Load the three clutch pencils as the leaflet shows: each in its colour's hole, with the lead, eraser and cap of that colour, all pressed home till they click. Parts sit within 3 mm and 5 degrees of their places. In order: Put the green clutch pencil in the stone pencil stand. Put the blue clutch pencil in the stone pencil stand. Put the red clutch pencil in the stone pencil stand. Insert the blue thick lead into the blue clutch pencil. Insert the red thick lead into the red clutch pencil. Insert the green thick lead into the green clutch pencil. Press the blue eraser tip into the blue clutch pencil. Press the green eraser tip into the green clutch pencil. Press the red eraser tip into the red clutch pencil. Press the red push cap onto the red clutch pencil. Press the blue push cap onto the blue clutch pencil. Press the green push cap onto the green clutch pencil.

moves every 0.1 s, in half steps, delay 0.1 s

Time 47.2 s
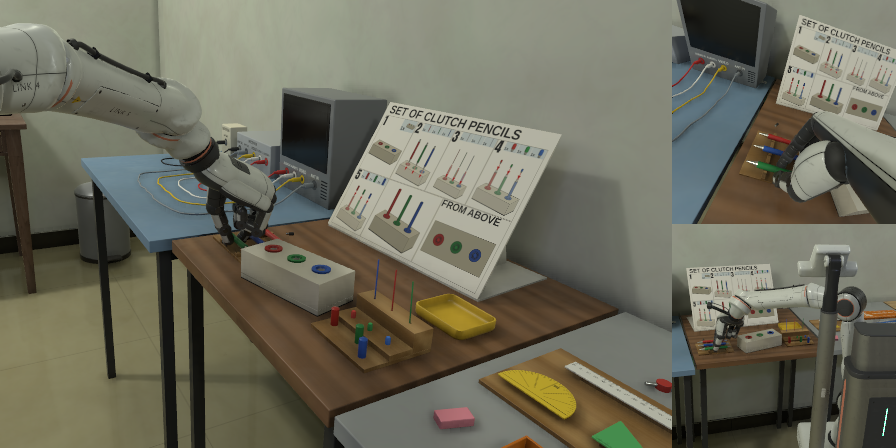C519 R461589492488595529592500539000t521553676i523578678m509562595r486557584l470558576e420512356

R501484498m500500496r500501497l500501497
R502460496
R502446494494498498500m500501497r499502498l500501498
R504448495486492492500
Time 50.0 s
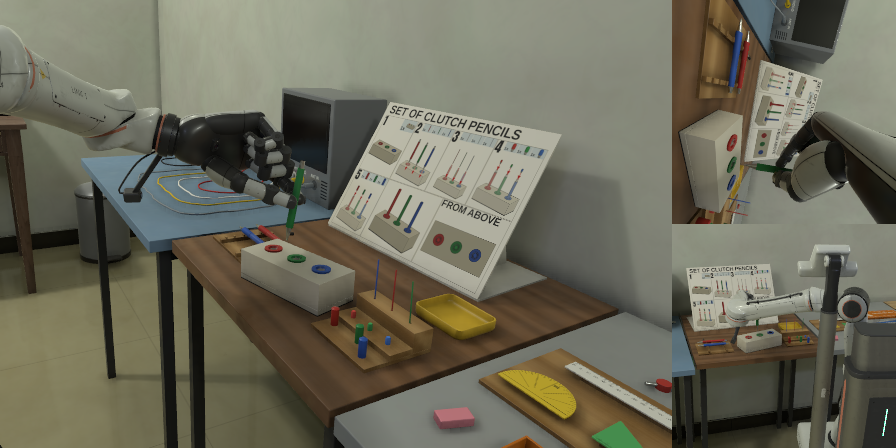C519 R488558456583537458549486586000t521554676i524578678m509564589r486561579l469559572e417512353

R505514487495498491500
R503516493
R504512495
R503506497
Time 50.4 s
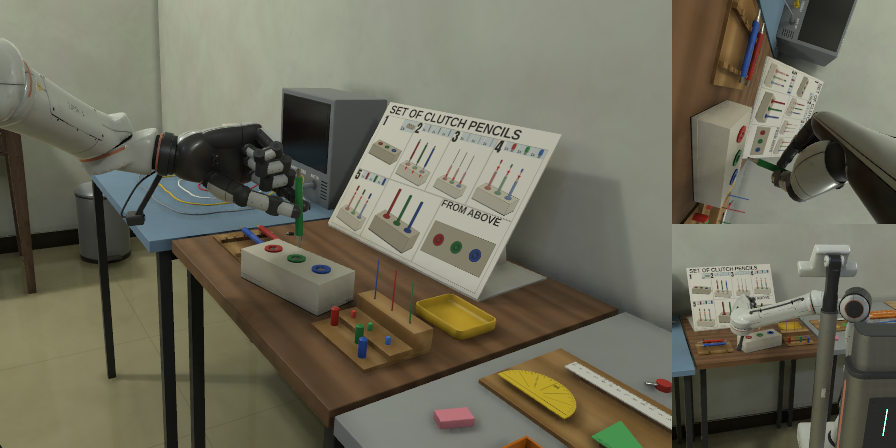C519 R490562454586531459547486587000t523554676i523578678m509564589r486561579l469559572e417512351

hold
hold
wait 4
R498508499493500501500
R496518500487500501500
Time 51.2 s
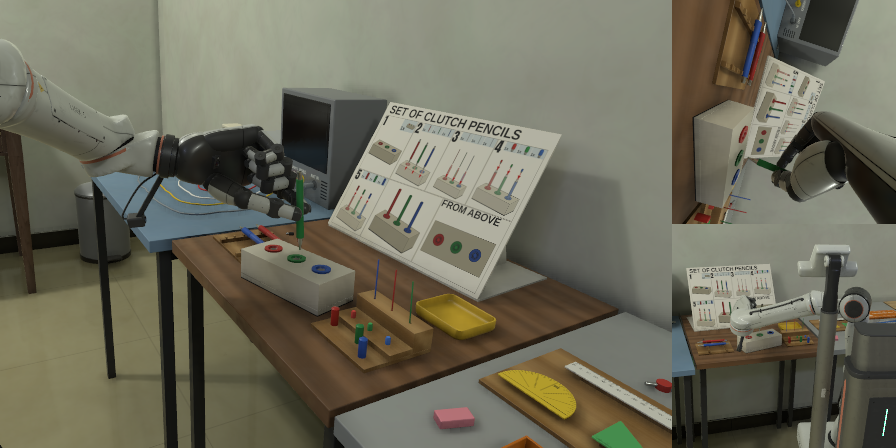C519 R490562454586531459547486587000t523554676i523578678m509564589r486561579l469559572e417512351

R496526500487500501500
R498528499
R501530498t504531487i506471487
R501532498
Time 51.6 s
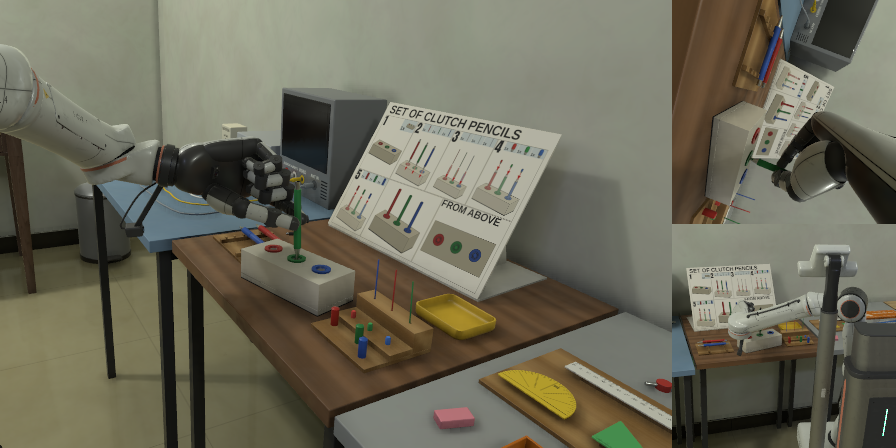C519 R489567454585528456547493588000t523554676i523578678m509564589r486561579l469559572e417512354

R501532498
R500528500
R501522498
R499516497
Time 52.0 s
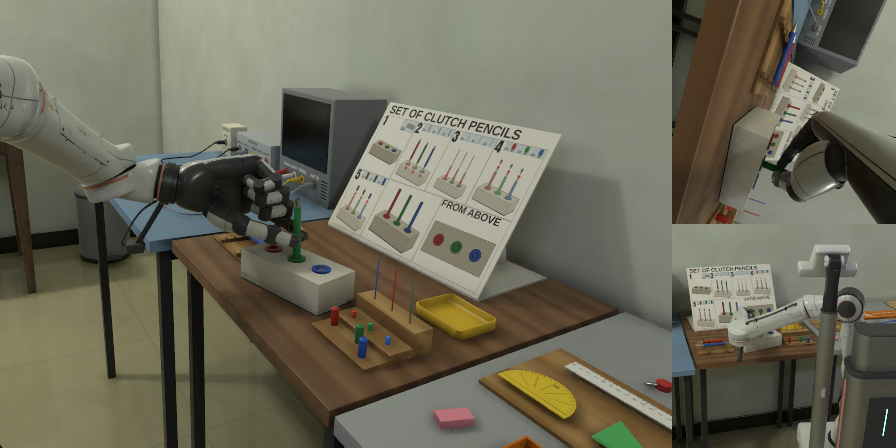C519 R489575454585528456547493588000t523553676i523578678m509564589r486561579l469559572e417512357

R499512497
R500512500
R501516498
R502518496
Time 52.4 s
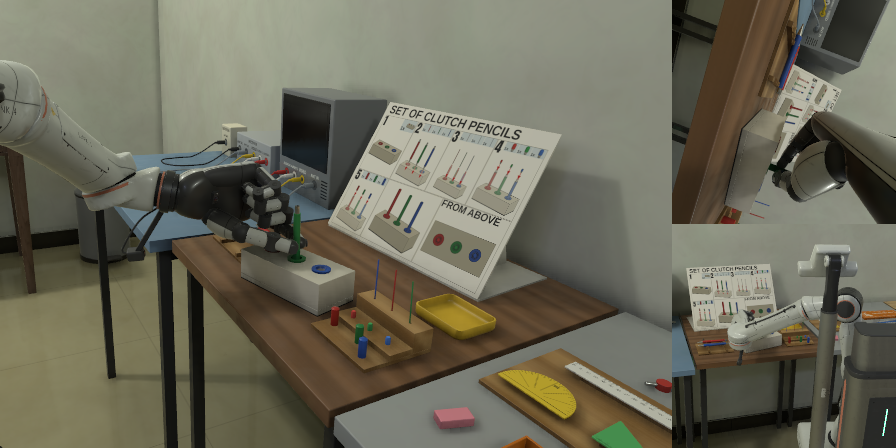C519 R489576454585528456547493588000t521554676i523579678m509564589r486561579l469559572e417513358

R502516496
hold
R502512496
hold
R502510496t507523492i504477491
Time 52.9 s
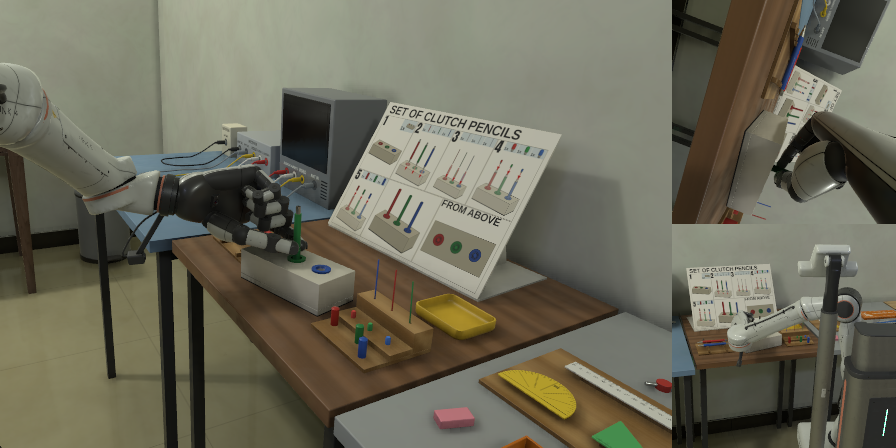C519 R489578455586528457547492588000t518554676i523579678m509564589r486561579l469559572e417513359

R502506496t502508498i501492498
R502502496t500499500i500501500
R501496498500500500500t501499500
R501490498501500498500t501498499i500501499
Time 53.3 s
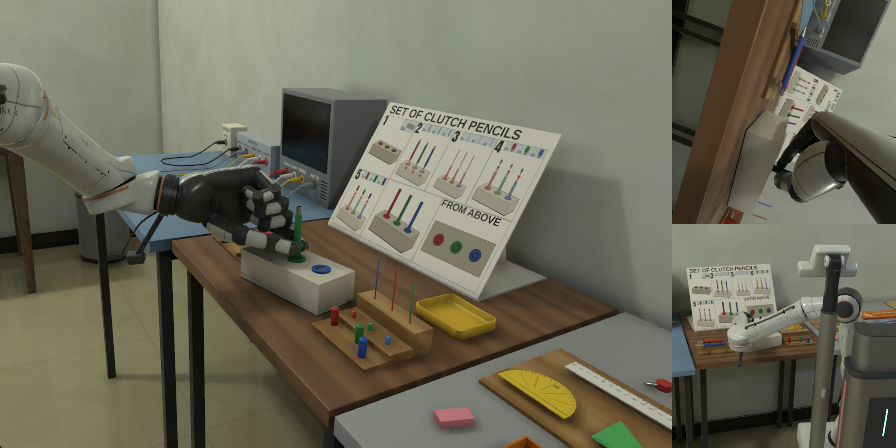C519 R489578454585528456547493588000t517553676i523581679m509564589r486561579l469559572e417513359

R496482500t501498500i500502500
R492474503t500498500i499503500
R484460508
R477448514501502503500t501499500m500500503r500499502l500499502
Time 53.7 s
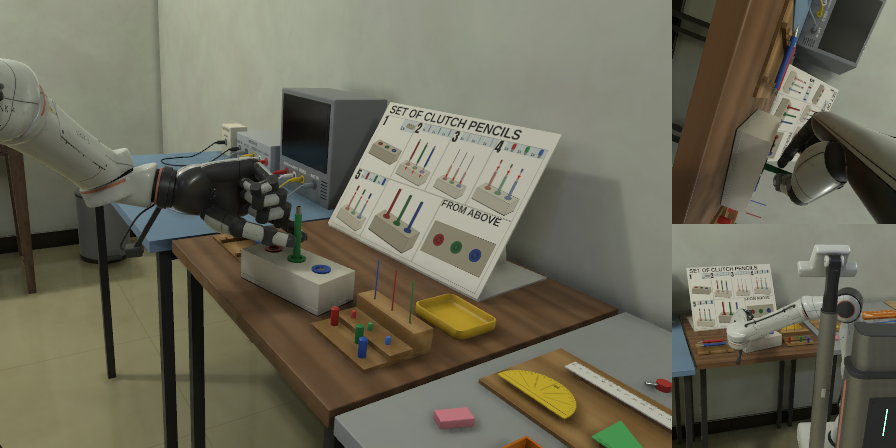C519 R488573455586528456547492588002t518550676i522583678m509564589r486561579l469559572e417513358

R479454519506504511500t502499501i500501500m500498510r500497509l501497508
R484470524510508522500t503499501m500499507r500499507l501498505
R490484524514512528500m500499509r500499504l502497505
R493492523518512529500m499499507r500500503l501498504
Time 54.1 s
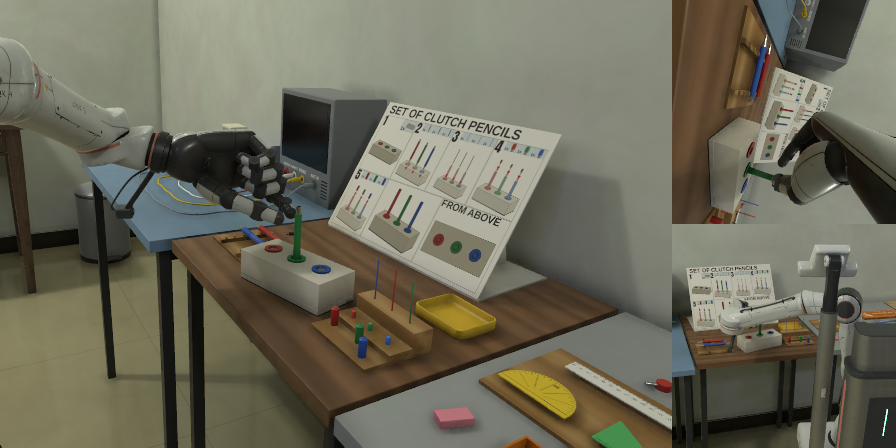C519 R483566461578542454553493584004t521549677i522584678m509562598r486559587l470556579e417513359

R494496524520512530500m499498506l501498504
R495500526520512530500m500500503r500500503
R495500526520512530500m500501502r500500503l500500502
R494500524523512529500r500500503l500501502
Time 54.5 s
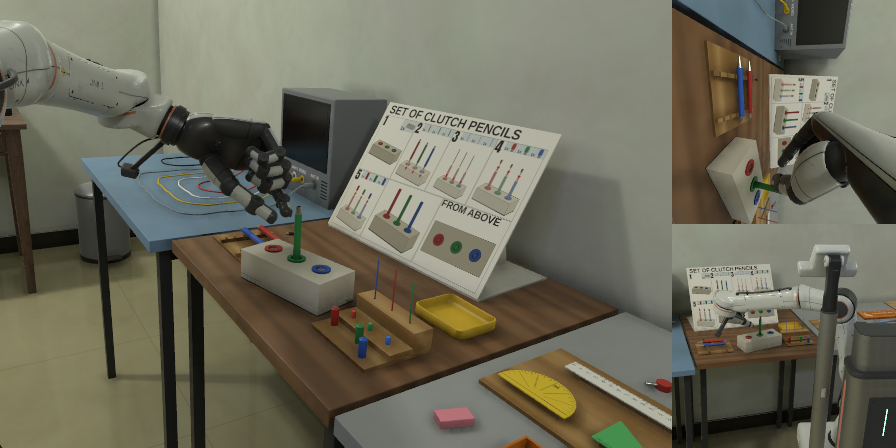C519 R481567466564562455561495579003t521549677i522584678m509561604r486558590l470554582e418514363

R495500522523512527500r500499502
R495500522523512527500r500499502
R497502523523512527500
R497502523526514526500
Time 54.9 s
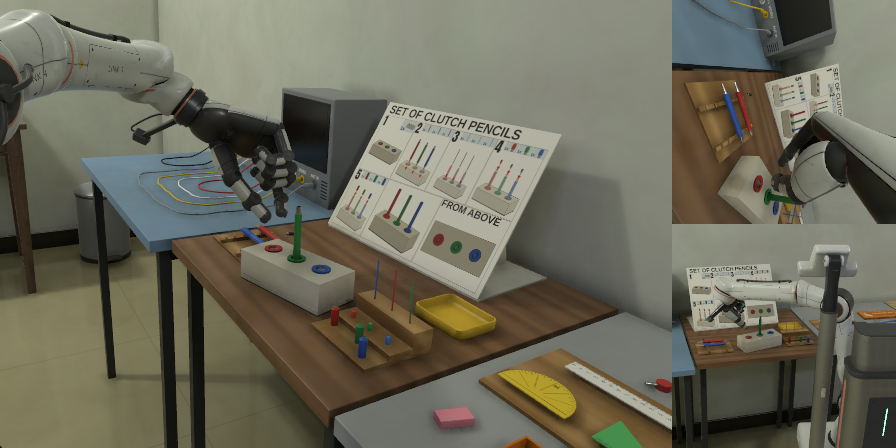C519 R478568472542583463570496571004t521549677i522584678m509562605r486557593l470555584e420515367

R496502520526514526500
R494500519527512524500
R496502520527514522500
R497502518529514523500
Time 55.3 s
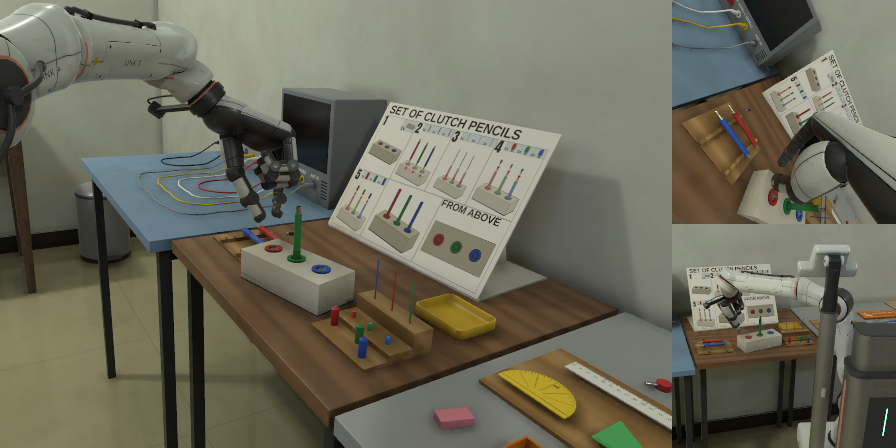C519 R477570477525593474577497564004t521549677i522584678m509562605r486557594l470555584e421515367

R497504518529514523500
R495504517529514523500
R494506519528514521500
R495506517529514519500
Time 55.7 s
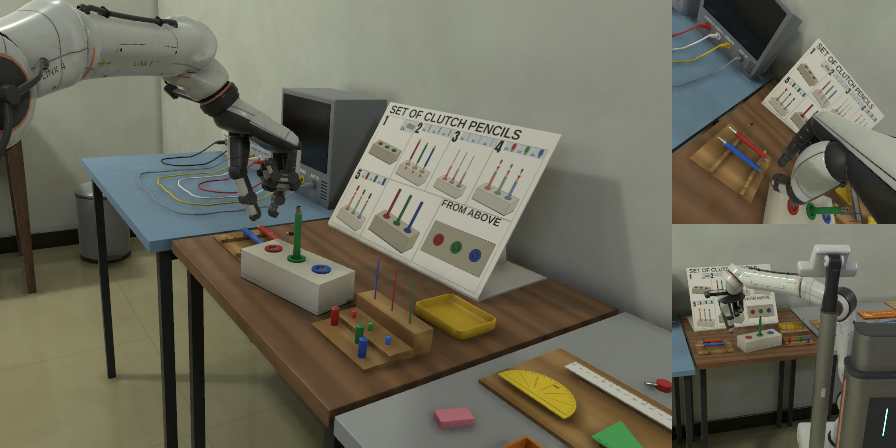C519 R474572484504600496585499553004t521549677i522584678m509562605r486557594l470555584e422514364

R493506517531514519500
R494506515532514518500
R495510511531514515500
R496512509527512513500
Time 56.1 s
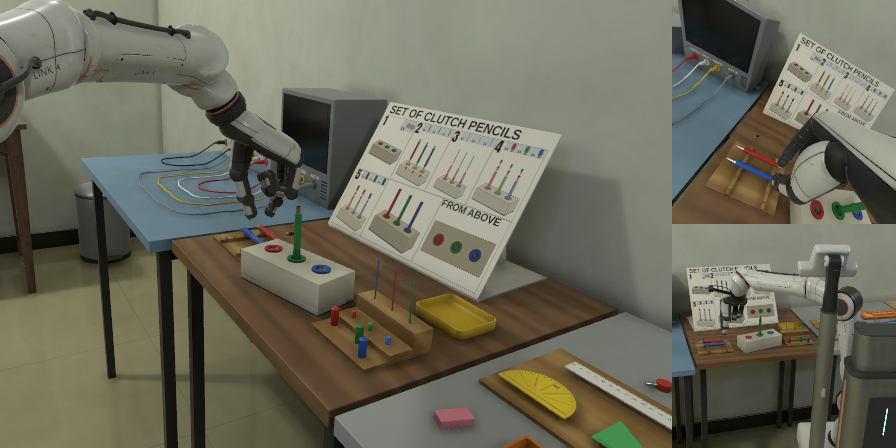C519 R472573489491598518590500544004t521549677i522584678m509562605r486557594l470555584e422513358

R497514507520508510500
R498514506511504505500
R497518503
R497518501
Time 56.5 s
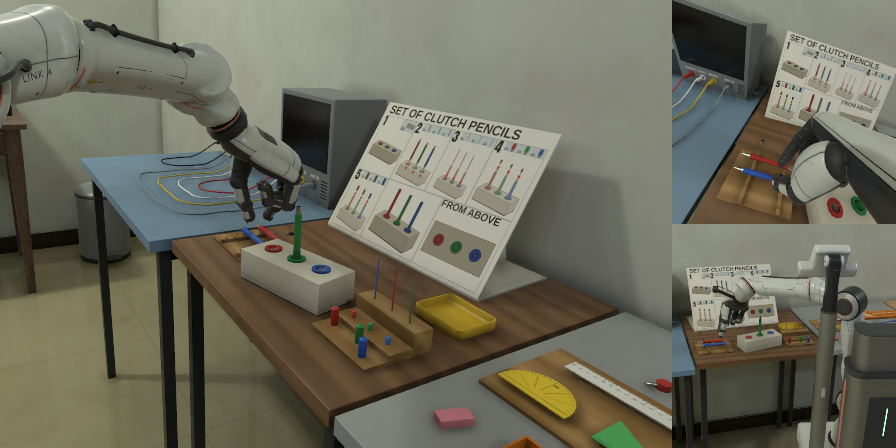C519 R472576491487595528591500540004t521549677i522584678m509562605r486557594l470555584e421512356

R498512499
R501502498
hold
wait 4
R491516516
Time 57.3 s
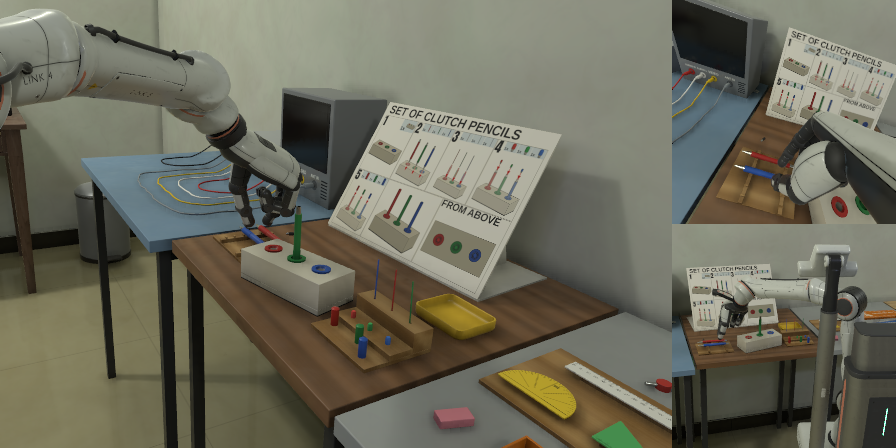C519 R472579491488595528591500541004t521549677i522584678m509562605r486557594l470555584e422512356

R485534531502502501500
R487540527
R492532514
R498524506
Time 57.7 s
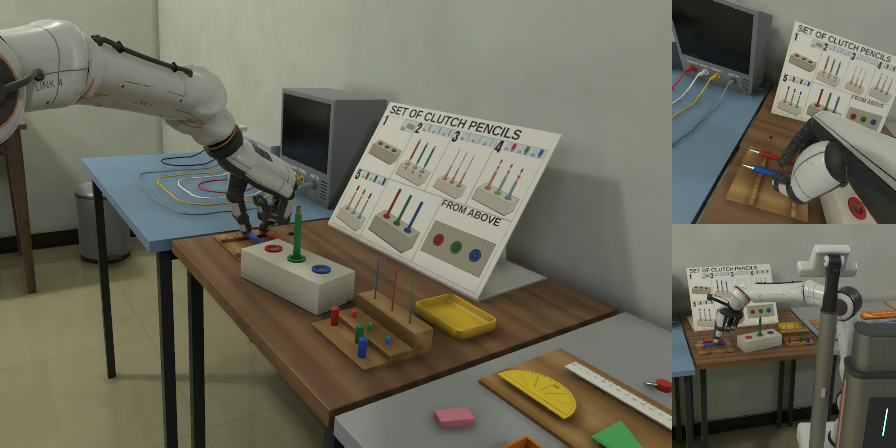C519 R469585496487595528592500540004t521549677i522584678m509562605r486557594l470555584e422513361

R500518500
hold
hold
hold
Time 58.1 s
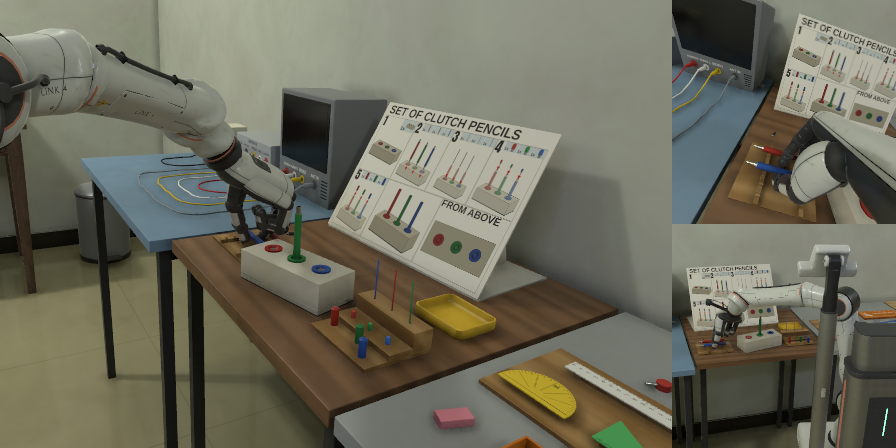C519 R469589497487595529592500540004t521549677i522584678m509562605r486557594l470555584e422514362

hold
Rt500503500i500497500
Rt500506500i500495500
Ri500495500
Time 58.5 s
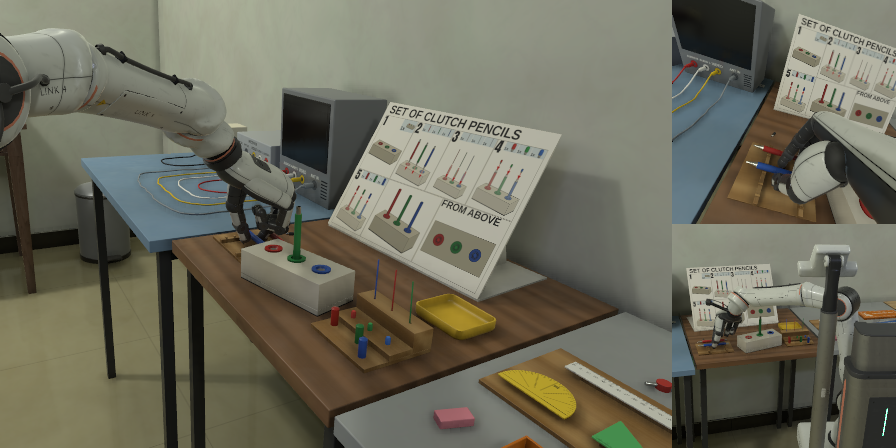C519 R469589497487595529592500540000t521551677i522582678m509562605r486557594l470555584e422514362

Rt500501500i500495500
Rt501511496i502489496m500500498r500500498l500501499
Rt503523491i504478491m500500495r500500496l501501497
Rt504533486i506470486r500500496l501501496
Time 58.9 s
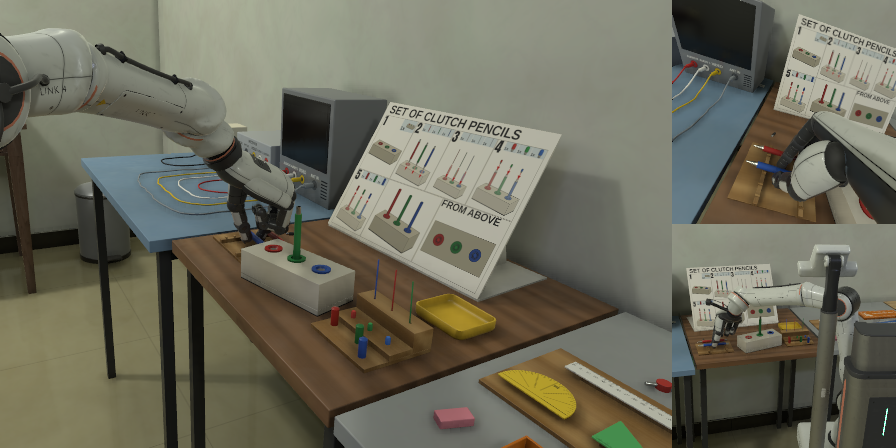C519 R469589497487595529592500540000t521553676i523579678m509562603r486557592l470556583e422514362

Rm500500495r500500496l501501496
Rm500500496r500500496l501501497
Rm500500496r500500496l500501497
Rm500500496r499501496l500501497
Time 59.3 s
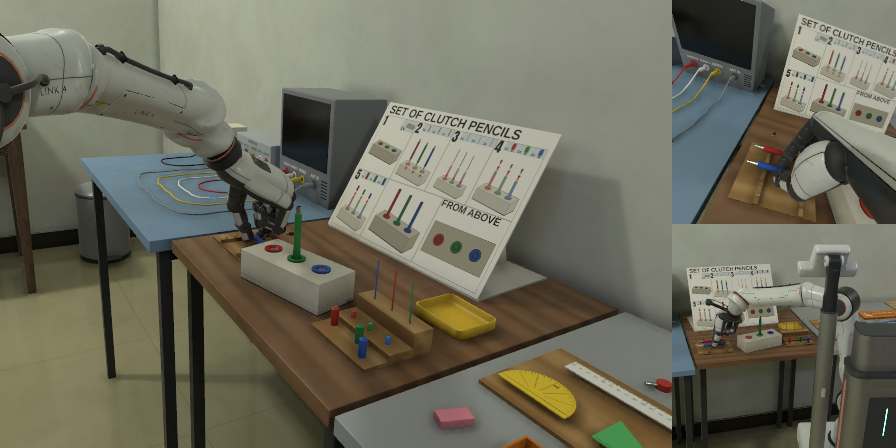C519 R469589497487595529592500540000t521554676i523579678m509562597r486557586l470557578e422514362

R499494497m500500496r499501496l500501497
R501474498m500500496r500501496l500501497
R502452496m500500496r500501497l500501497
R504452491505508509500
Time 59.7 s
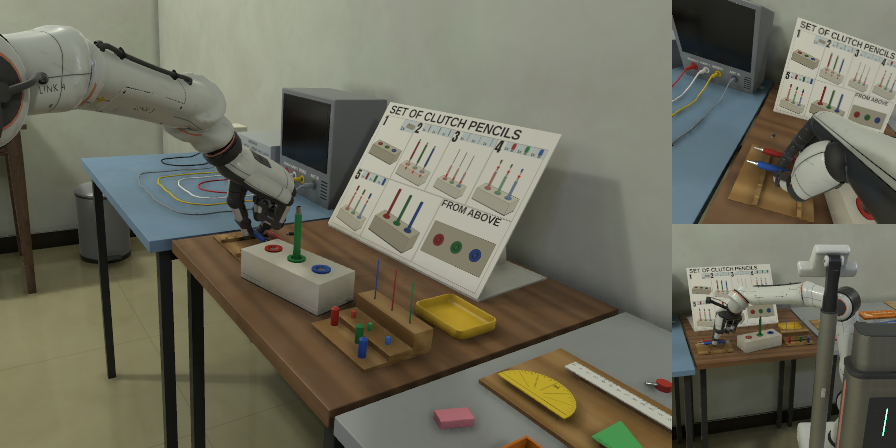C519 R469584497488595529592500540000t521554676i523579678m509563592r486559581l469559574e422513361

R505462489508518516500i506470486m500501497r499502498l500501498
R507470488510522522500
R507472488511524524500
R509474484513524525500
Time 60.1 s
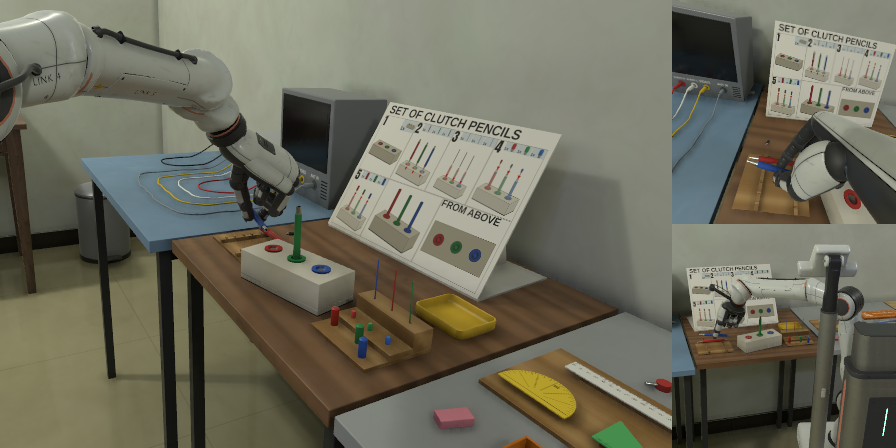C519 R470577495480591537596510528000t521554676i523579678m509564589r485560580l469560572e422513359

R509474484513524525500
R509474484511524524500
R508474486511524524500
R508474486511524524500
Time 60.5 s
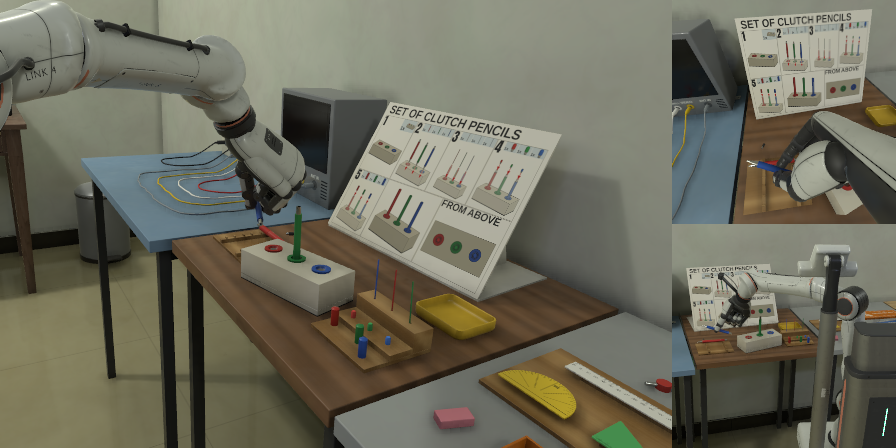C519 R471571493472582550596526512000t521554676i523579678m509564589r485560580l469560572e422512356

R507474483511524526500
R507474483511524526500
R507472483511524526500
R507474483509522525500
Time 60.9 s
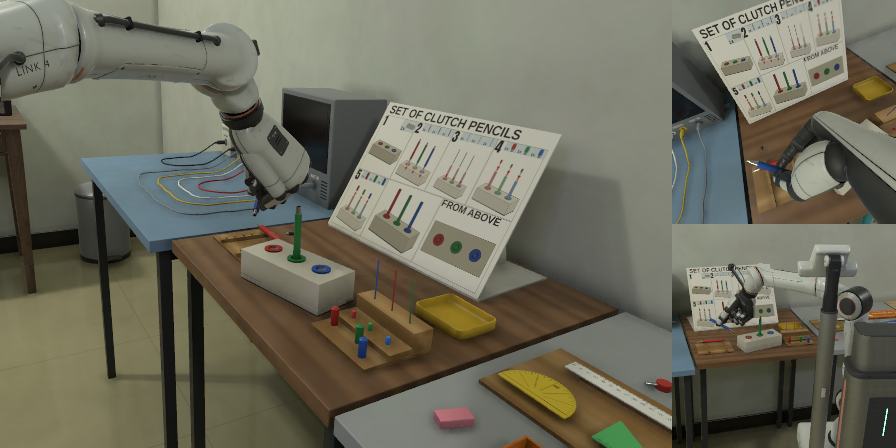C519 R473565491467570563590544497000t521554676i523579678m509564589r485560580l469560572e422512352

R507474483509524525500
R506476485511524526500
R506476485511522526500
R507476483511522526500
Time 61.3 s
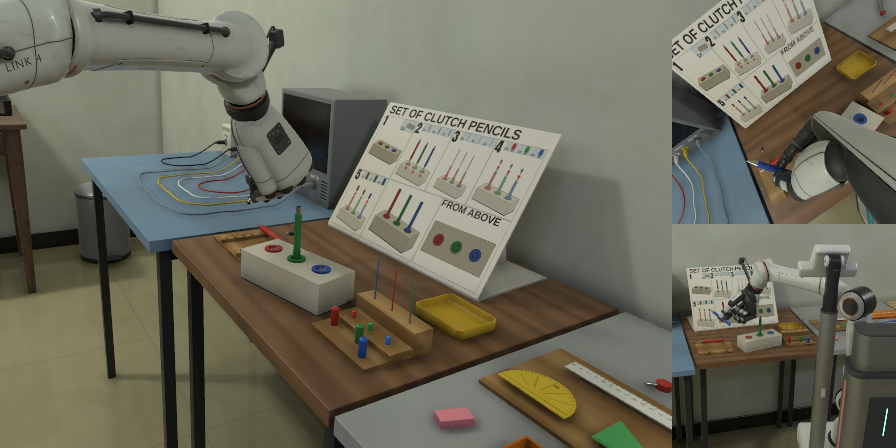C519 R474560488467558574578562486000t521554676i523579678m509564589r485560580l469560572e421511349

R508476482510522528500
R508478482508522527500
R506480481508522527500
R506480481508522527500t505531488r500501499
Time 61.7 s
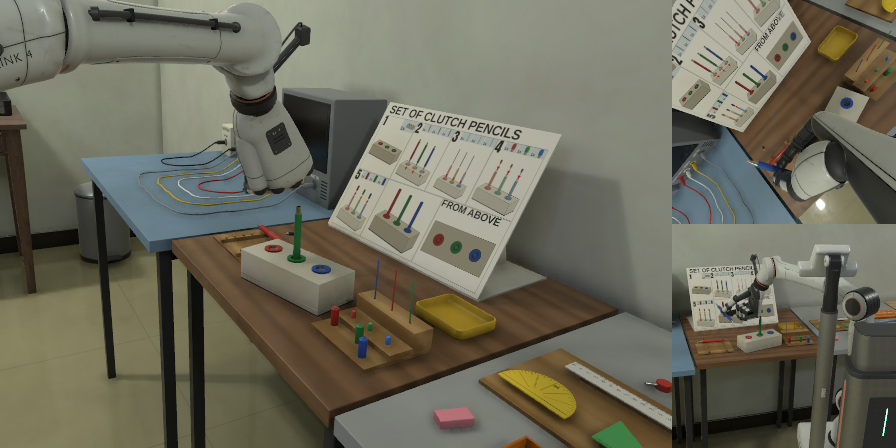C519 R476554485470546584560577480000t521554676i523579678m509564589r485560580l469560572e420511347

R509482480507522529500
R509484480507520529500
R507486479507520529500
R509488478507522529500
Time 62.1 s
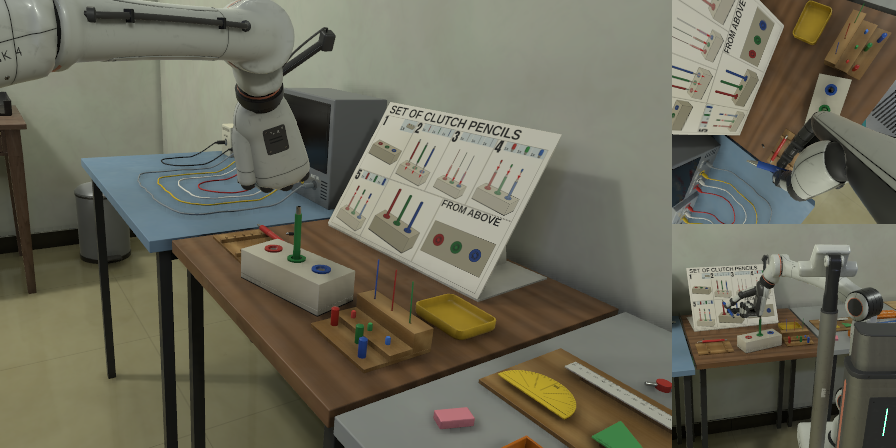C519 R478550481477533592535591476000t521554676i523579678m509564589r486561579l469560572e419511343

R510490476505522528500
R510490476505520528500
R510490476507520529500
R508492475505520530500
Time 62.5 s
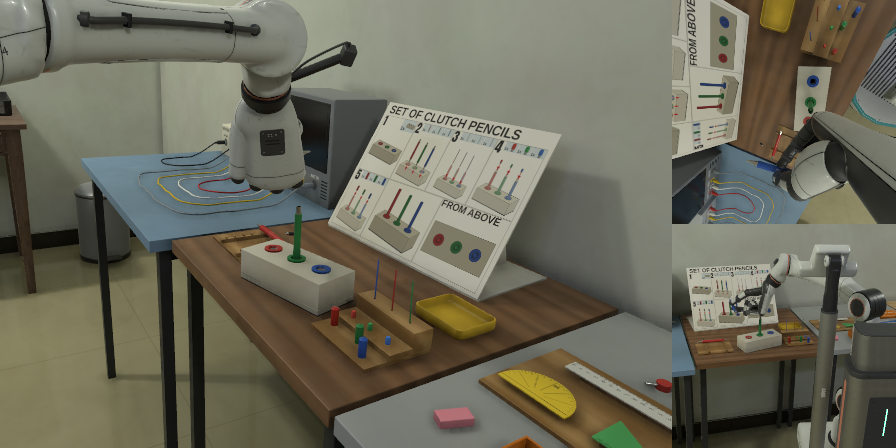C519 R480548477485525596513596477000t521554676i523579678m509564589r486561579l469560572e418511342

R511494474505520530500
R511496474505520528500
R511496474505520528500
R509498473505520530500
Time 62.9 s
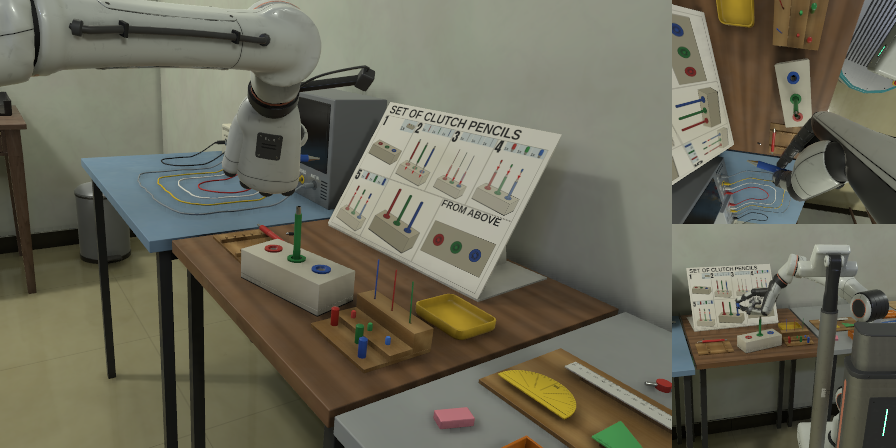C519 R483547472496519598488597481000t521554676i523579678m509564589r486561579l469560572e416511339

R511498474505520530500
R513500475505520530500
R512500472505520530500
R512498472507518531500
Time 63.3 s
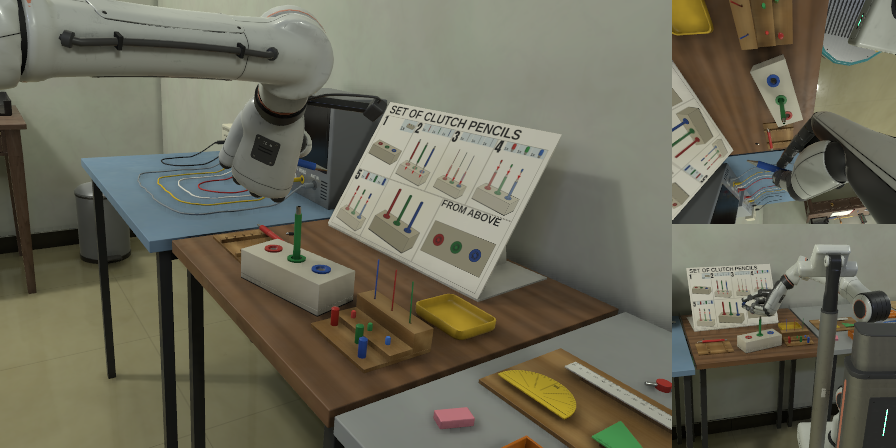C519 R486546467507515599463592489000t521554676i523579678m509564589r486561579l469560572e414511338

R511498474507518531500
R513502475505518530500
R510502476505518530500
R510502476507518531500
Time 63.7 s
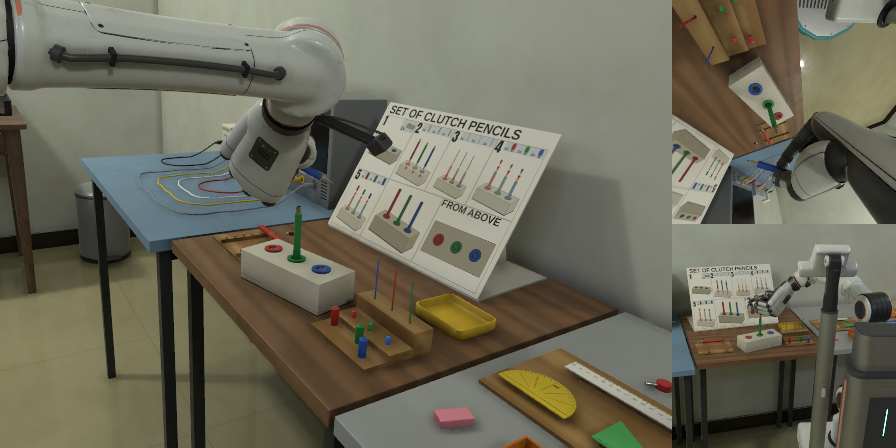C519 R490547460519514597439579501000t521554676i523579678m509564589r486561579l469560572e411511337

R510504476507518531500
R510506476506518533500
R509506478506516533500
R511508479507516531500
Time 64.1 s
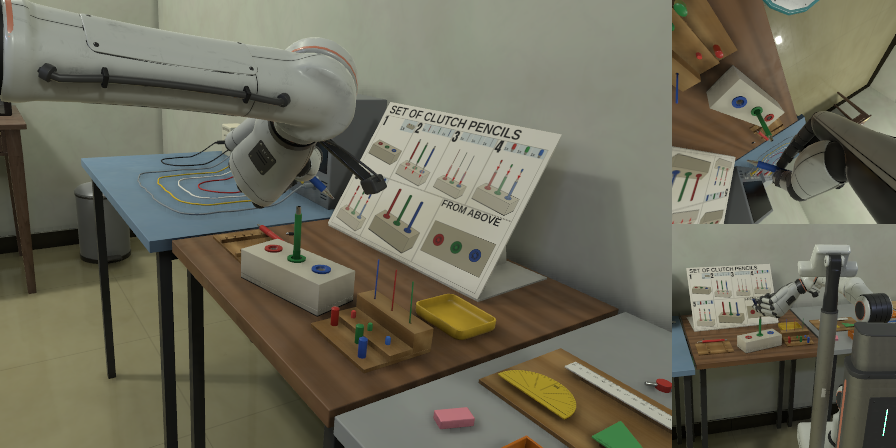C519 R492548456528515595424564512000t521554676i523579678m509564589r486561579l469560572e410511336

R511510479506516533500
R511510479506516533500
R510512480506514533500
R508512482507514531500
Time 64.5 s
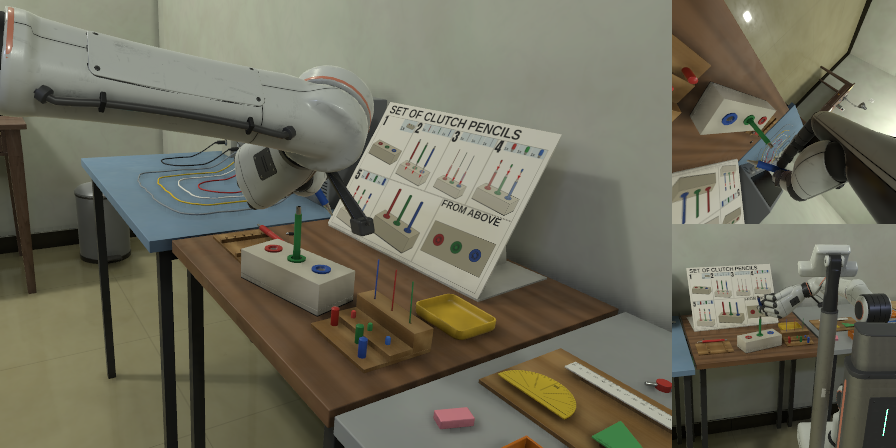C519 R495550451535519592413543524000t521554676i523579678m509564589r486561579l469560572e409511336

R510514480506514533500
R510512480508514534500
R510514480506514533500
R510514482506514533500t506531487
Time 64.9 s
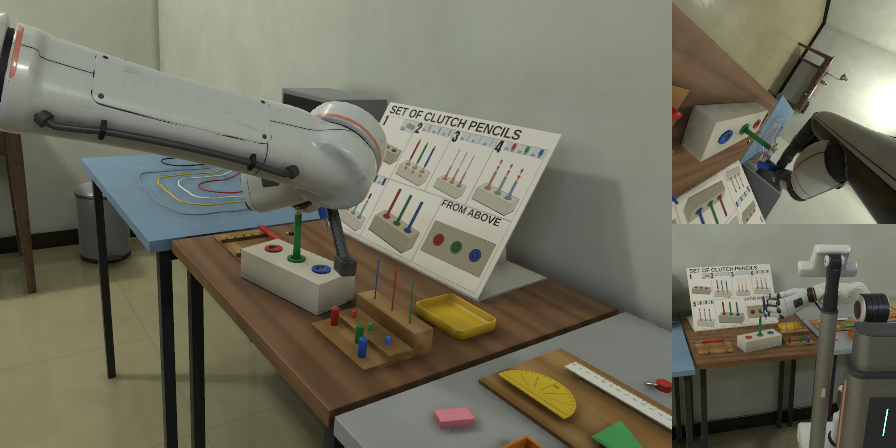C519 R497554447539524589408518535000t521554676i523579678m509564589r486561579l469560572e410511337

R510514482508514532500
R510516482508512532500
R508514486507510529500
R506514490504508521500
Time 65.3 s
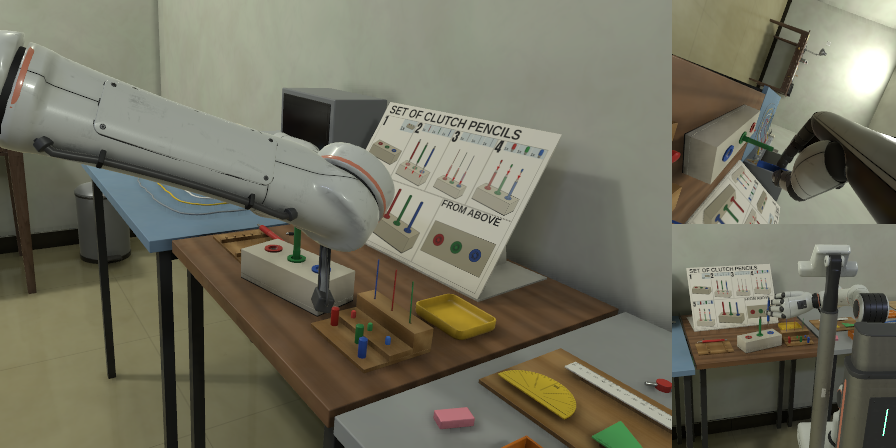C519 R499558443541530586411491545000t522554676i523579678m509564589r486561579l469560572e411511338

R503512493504506512500
hold
hold
hold
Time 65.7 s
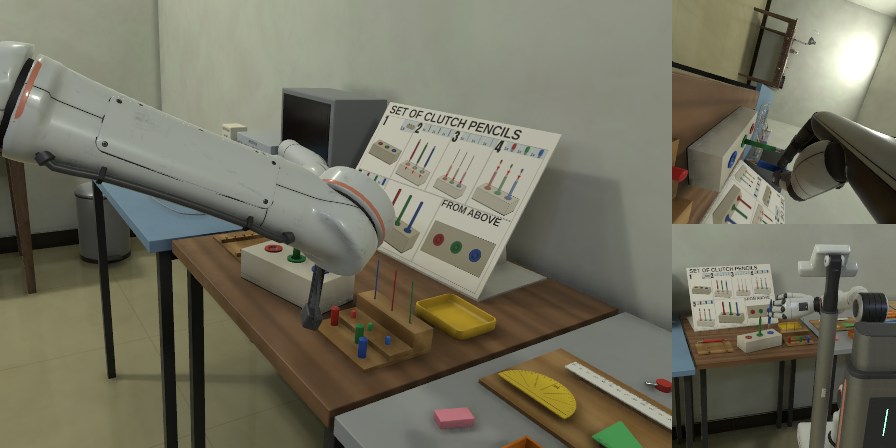C519 R500560443541531586413485547000t522554676i523579678m509564589r486561579l469560572e411511339

R499508497
R502516496
R501512498
hold
hold
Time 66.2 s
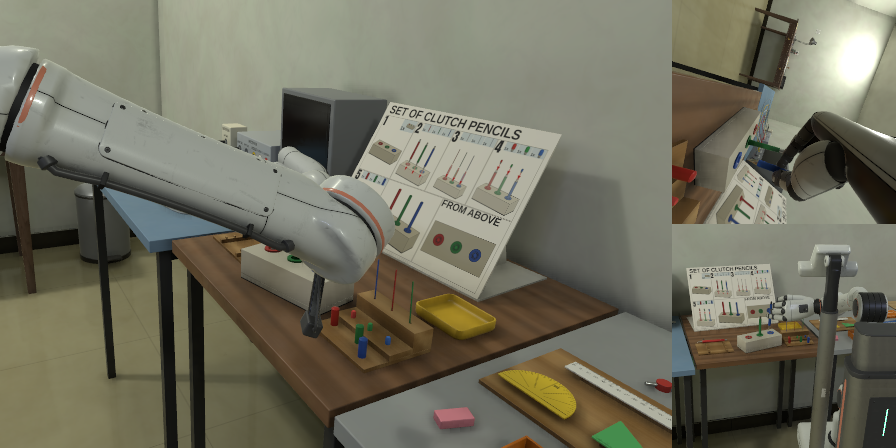C519 R500562442541531586413485547000t522554676i523579678m509564589r486561579l469560572e412511339

hold
hold
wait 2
R502512494498500495500
R504524491496500490500
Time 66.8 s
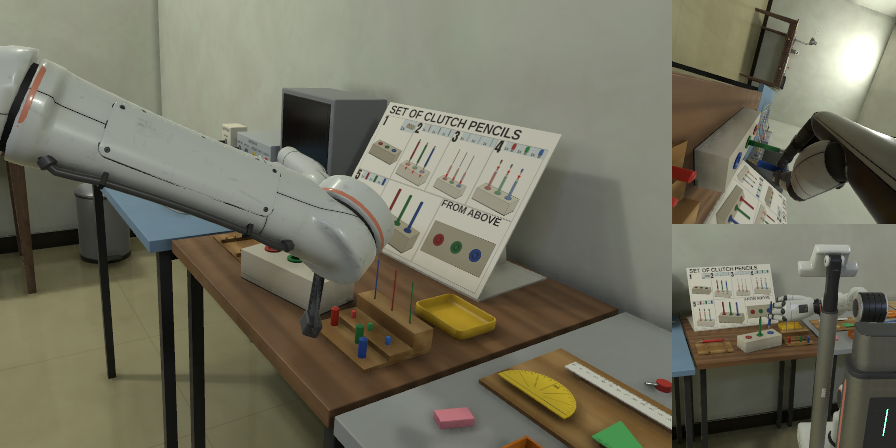C519 R500562442541531586413486547000t522554676i523579678m509564589r486561579l469560572e412511339

R503534493
R502538496
R501540498
R501536498
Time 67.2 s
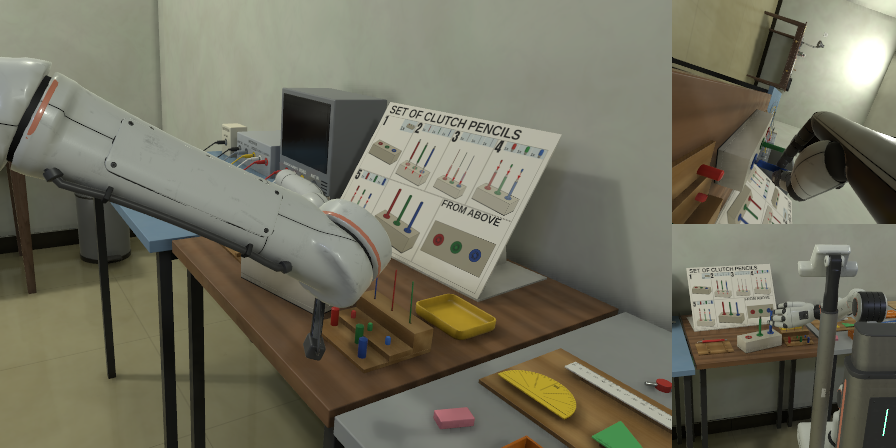C519 R501571441542530585412490547000t522554676i523579678m509564589r486561579l469560572e414511340

R499530497
R499520497
R500514500
R500514500
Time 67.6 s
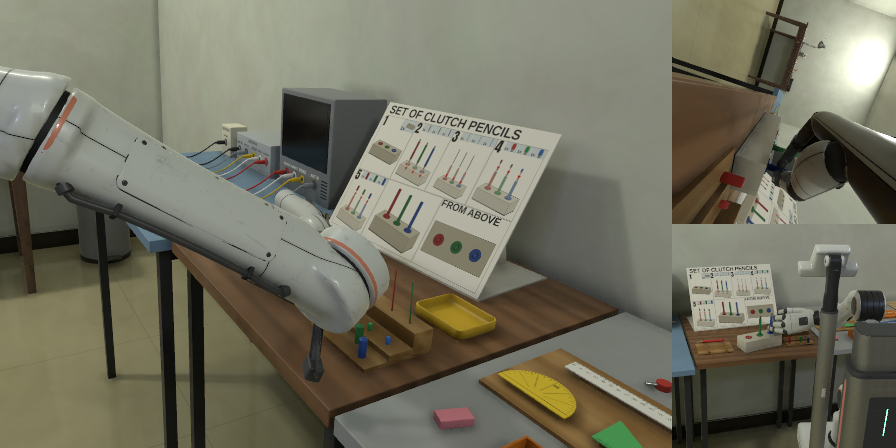C519 R501576441542530585412490547000t522554676i523579678m509564589r486561579l469560572e416511340

R499516497
R499520497
R500520500
hold
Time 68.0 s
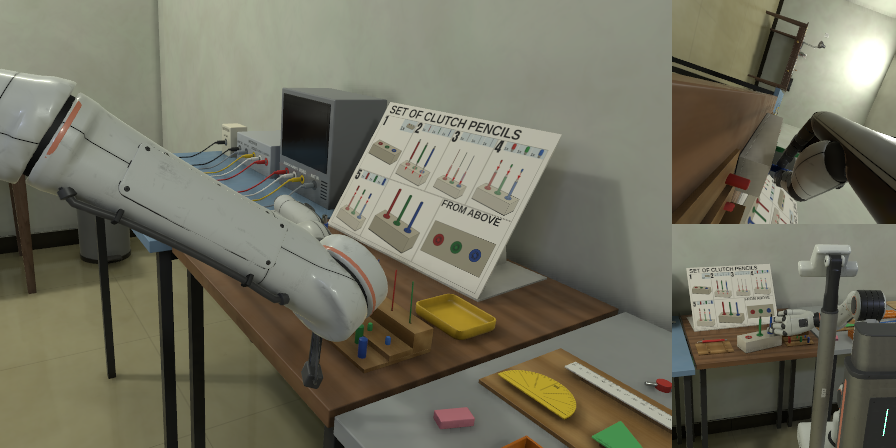C519 R501578441543530586412490547000t519555676i523580678m509564589r486561579l469560572e417511341

hold
R501508498498500499500t507522492i504476490
R501502498t502507498i501492497
R501498498t500499500i500501500
R501494498500500500500t500499500
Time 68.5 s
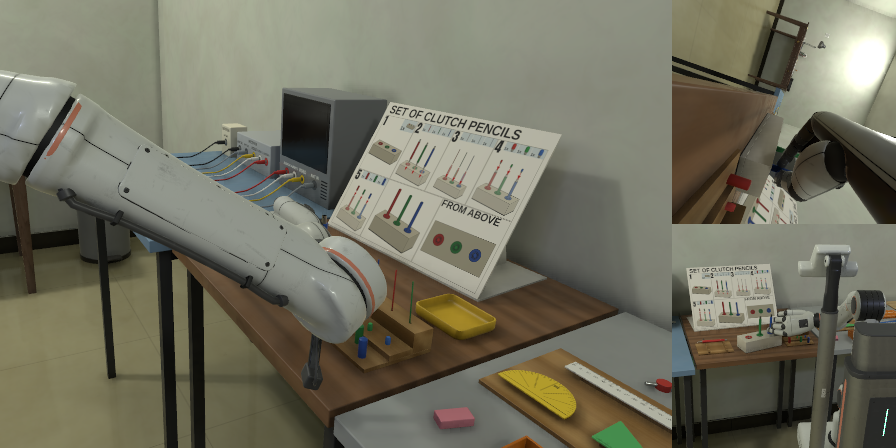C519 R501578441543529585412490547000t518555676i523581678m509564589r486561579l469560572e417511341

R499486497t500498500i500501500
R496478494t500498500i500501500
R494460484t500496500i499503500
R490446478t500497500i499503499
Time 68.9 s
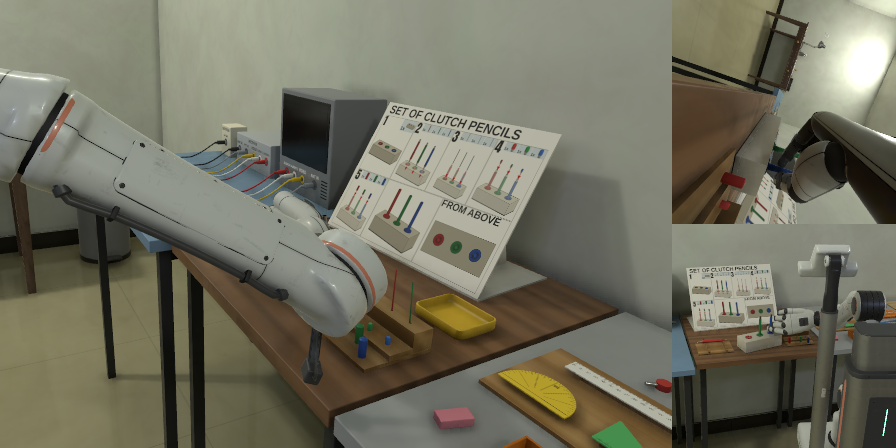C519 R500574440543529585412490547000t518552676i523583679m509564589r486561579l469560572e413511339

R488444482498498490500t501498500i500502500m500499502r500499502l500499502
R491448490497496481500t502499500m500501505l501496504
R494460498496494474500t502499500m500500507r500497509l500498506
R495468502494492467500t502499501m500496508r500498506l501498508
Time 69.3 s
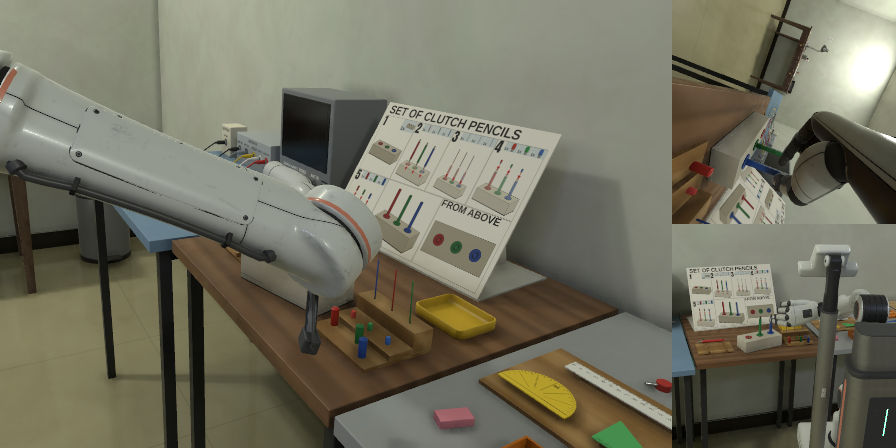C519 R498564437544527586411497546004t519549676i522586678m509563592r486560581l469558574e407512337

R497470503494492463500m500498509
R498470506494492463500m500500507r500500503l501499505
R498470506493490465500m499502505
R498470506493490465500m499500503r500500503l501500502
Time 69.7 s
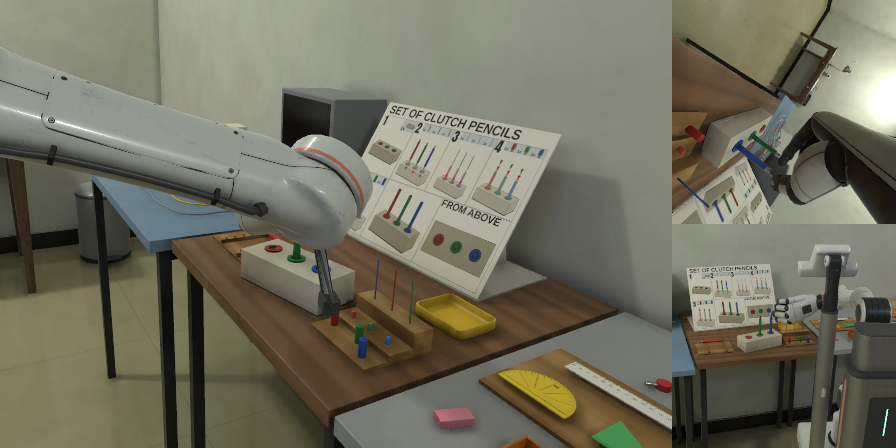C519 R498557438545520587411523540004t521548677i523586679m509561603r486558588l469556582e402512335

R498470506494490463500r500500503l501500501
R497472507494492463500r500500503
R498472510495490465500r500500503
R497474512495490465500
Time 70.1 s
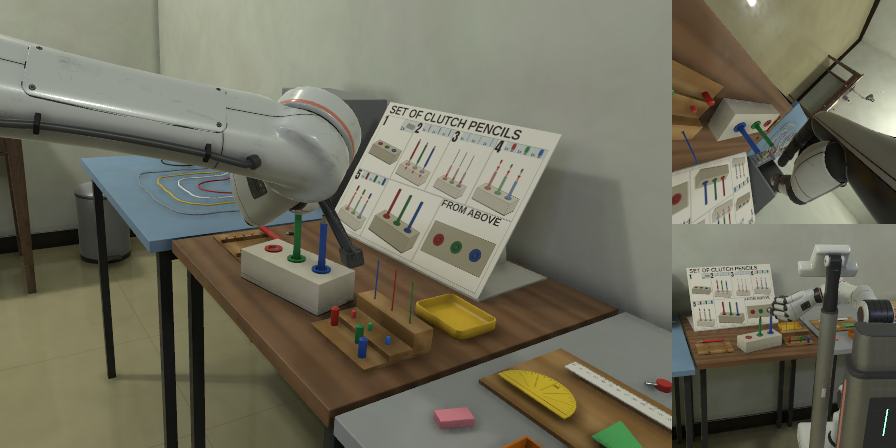C519 R497549440543511590420552531004t521548677i523585678m508562606r486557593l470556584e399513333

R497476512493488465500
R495478513492488466500
R498482516492488466500
R494484519494486467500
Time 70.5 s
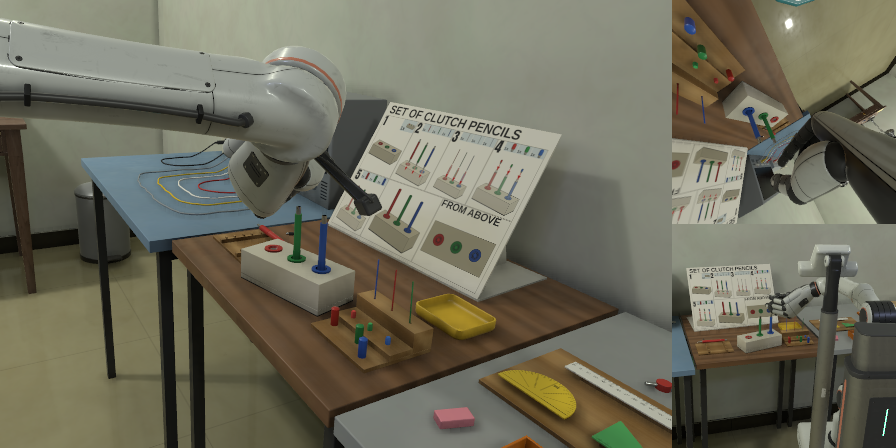C519 R496544444536505593435573521004t521548677i523585678m508562606r486557594l470556584e399513331

R495484522494486467500
R494486524492484466500
R494490526492484466500
R493494527492484466500
